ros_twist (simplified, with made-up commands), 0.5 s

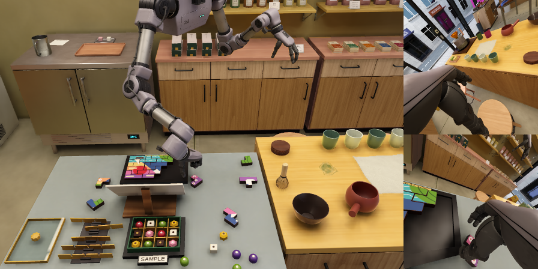R 349 -434 50, -1 1 -100, -3 100 1, 55, tips 15 12 124, 24 82 125, 5 82 125, -11 40 66, -27 38 59. L 419 321 311, 0 1 -100, -100 0 0, 96, tips 15 12 123, 26 -105 124, 5 -106 125, -16 -106 122, -40 -102 103. Base. Camera 995 -1250 953, -47 67 -57, 82 57 -1

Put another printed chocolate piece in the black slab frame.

right_twist: {linear: {x: 0.063, y: -0.016, z: -0.017}, angular: {x: -0.01, y: 0.00, z: -0.28}}
right_gripper: {position: 0.055}
right_thumb: {thumb_x: 0.000, thumb_y: 0.000, thumb_z: 0.000}
right_index: {index_x: 0.000, index_y: 0.000, index_z: 0.000}
right_middle: {middle_x: 0.000, middle_y: 0.000, middle_z: 0.000}
right_ring: {ring_x: 0.000, ring_y: 0.000, ring_z: 0.000}
right_little: {little_x: 0.000, little_y: 0.000, little_z: 0.000}
left_twist: {linear: {x: 0.000, y: 0.000, z: 0.000}, angular: {x: 0.00, y: 0.00, z: 0.00}}
left_gripper: {position: 0.096}
left_thumb: {thumb_x: 0.000, thumb_y: 0.000, thumb_z: 0.000}
left_index: {index_x: 0.000, index_y: 0.000, index_z: 0.000}
left_middle: {middle_x: 0.000, middle_y: 0.000, middle_z: 0.000}
left_ring: {ring_x: 0.000, ring_y: 0.000, ring_z: 0.000}
left_little: {little_x: 0.000, little_y: 0.000, little_z: 0.000}
cmd_vel: {linear: {x: 0.000, y: 0.000}, angular: {z: 0.000}}
